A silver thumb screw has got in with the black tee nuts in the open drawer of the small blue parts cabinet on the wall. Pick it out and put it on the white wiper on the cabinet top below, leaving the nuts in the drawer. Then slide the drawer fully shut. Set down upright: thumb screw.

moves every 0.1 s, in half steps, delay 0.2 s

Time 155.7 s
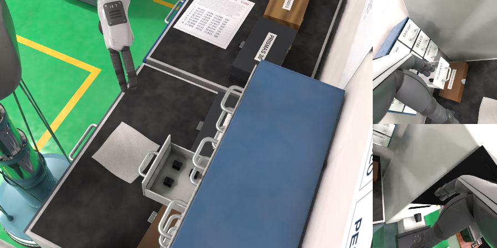C559 R388629341500600500533500406096t515488623i521606624m504606625e313590335 L472652376500600500467500594096t515512623i521394624m504394625e477645457

hold
Lm500502500
Li498500500m500519499
Li496500500m500544485
Li495500500m501555462
Lm502540457
Li498500500m502517470
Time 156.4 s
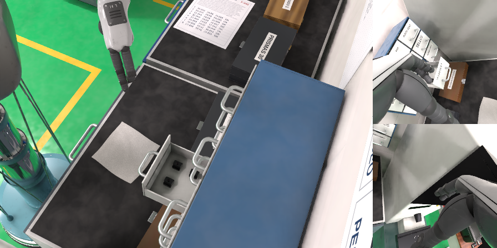C559 R388629341500600500533500406096t515488623i521606624m504606625e313590335 L472652376500600500467500594085t515512623i518395624m504429617e477645457

hold
Lm500501494
Lm500500495
L501500498
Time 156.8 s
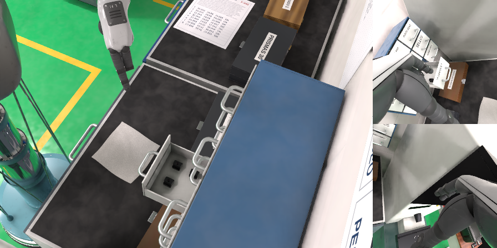C559 R388629341500600500533500406096t515488623i521606624m504606625e313589335 L472652376500600500467500594072t515512623i516395624m506456579e477645457

L505504496499504497500
L512508490499510493500e500510491
L517514484501518489500e502520483
L519516476501522485500e503520481
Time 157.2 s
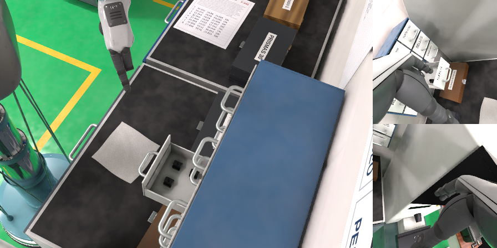C559 R388629341500600500533500406096t515488623i521606624m504606625e313589335 L472652376501600500468500595072t515512623i516395624m506456575e477645457

L520518470501526480500e503518477
L520516467501526480500e504518475
L516514470500524482500e503518477
L511512474501520485500e503514481
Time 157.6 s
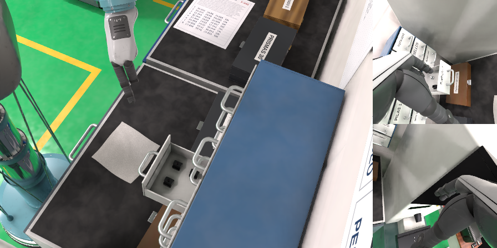C559 R388629341500600500533500406096t515488623i521606624m504606625e313589335 L477656370513599500485502599072t515512623i516394624m506456575e478648454

L508506481499514488500e501510485
Le500506491
hold
hold
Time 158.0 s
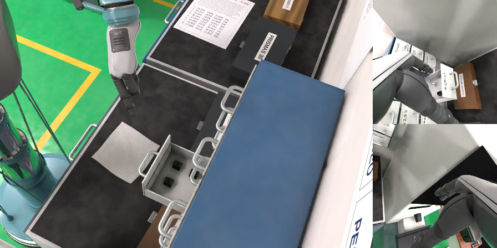C559 R388629341500600500533500406096t515488623i521606624m504606625e313590335 L480658366522598498498503600072t515512623i516394624m506456575e478651449

hold
L507508490498506495500t500496501i500504501
L517514477496512491500t500490501i500509501
L526522464494518486500t500489501i500512501
L532526456493524483500t500487500i500513500
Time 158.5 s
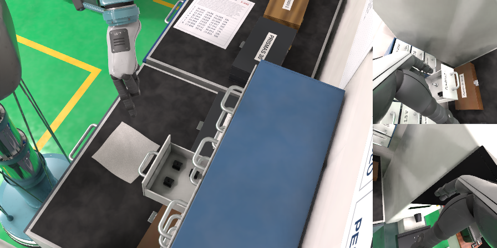C559 R388629341500600500533500406096t515488623i521606624m504606625e313590335 L480658365524597497499503600070t515511623i516396624m506456575e478651449

L538530450491528479500t500488500i500513500
L540532446489530478500t500488500i500513500
L543536446489530478500t500487500i500513500
L542536447489530478500t500488500i500512500
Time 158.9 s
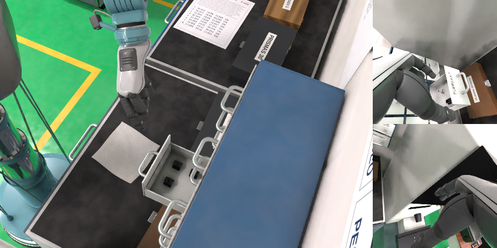C559 R388629341500600500533500406096t515488623i521606624m504606625e313590335 L487663356533594488516507598046t515496624i516413625m506456574e478652448

L539538448489530478500t500490500i500512500
L537538452489530478500t500491500i500511500
L535538455490528481500t500491500i500504500
L533536459490526481500t500491500i500505500
